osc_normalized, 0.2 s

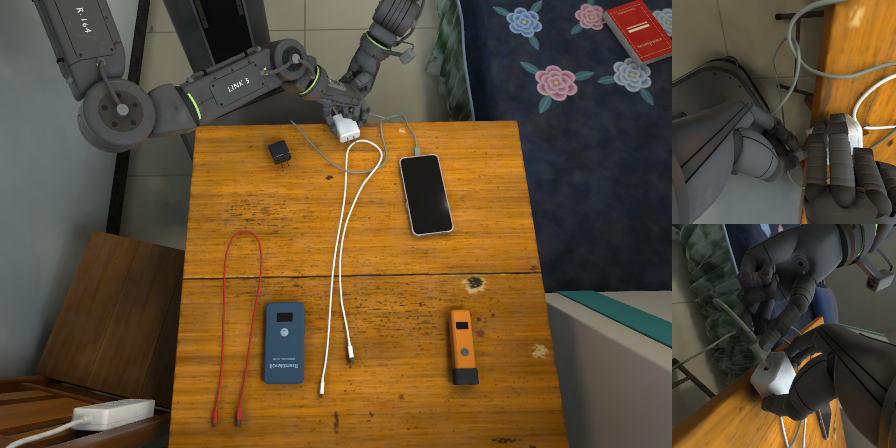R 365 115 672, 45 -4 -89, 8 100 0, 35, tips 12 13 104, 19 61 105, 4 61 105, -9 36 47, -19 35 42. L 314 125 670, 29 -94 -20, 7 -19 98, 1, tips 13 -31 104, 22 -45 105, 6 -45 105, -8 -36 47, -18 -35 42. Base. Camera 827 -133 1551, -30 15 -94, 44 90 0

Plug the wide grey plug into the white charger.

[0.000, 0.000, 0.000, 0.000, 0.000, 0.000, 0.49, 0.000, 0.000, 0.000, 0.000, 0.000, 0.000, 0.000, 0.000, 0.000, 0.000, 0.000, 0.000, 0.000, 0.000, 0.000, -0.007, -0.003, 0.000, 0.000, 0.016, 0.008, 1.00, 0.000, 0.000, 0.000, 0.000, 0.000, 0.000, 0.000, 0.000, 0.000, 0.000, 0.000, 0.000, 0.000, 0.000, 0.000, 0.000, 0.000, 0.000]
